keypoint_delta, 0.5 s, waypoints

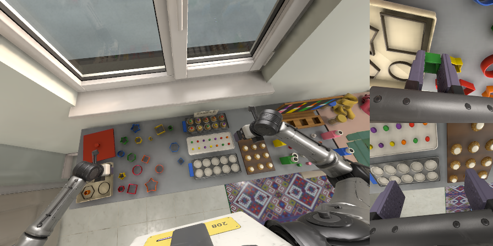R 301 603 169, 0 100 0, 98 0 20, 94. L -435 778 6, 0 100 0, 98 0 20, 22. Head -12 69. Camera 839, 0 93 36, 100 0 0

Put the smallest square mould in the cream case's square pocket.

R500500500500500500500500500 L452506500495500498504500500 E499500
